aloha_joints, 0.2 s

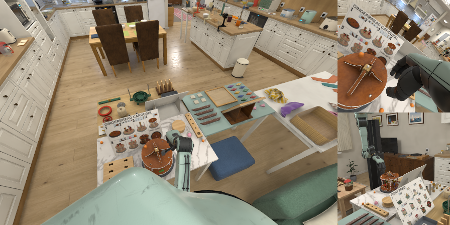R joints -48 -6 122 13 -81 -19, 315 362 254, -1 0 -100, 35 94 0, 38, tips 20 27 148, 30 85 150, 8 84 149, -14 48 80. Torso joints 842. Base. Head 54 50. Camera 75 62 1038, 38 52 -77, 81 -59 0
[-0.844, -0.102, 2.125, 0.230, -1.415, -0.332, 0.33, 0.020, 0.027, 0.148, 0.030, 0.085, 0.150, 0.008, 0.084, 0.149, -0.014, 0.048, 0.080, 0.842, 0.000, 0.000, 0.000, 0.938, 0.873]

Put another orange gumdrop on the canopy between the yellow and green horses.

[-0.678, -0.077, 2.058, 0.397, -1.466, -0.631, 0.33, 0.020, 0.027, 0.148, 0.031, 0.085, 0.149, 0.008, 0.085, 0.149, -0.014, 0.048, 0.080, 0.842, 0.000, 0.000, 0.000, 0.938, 0.873]
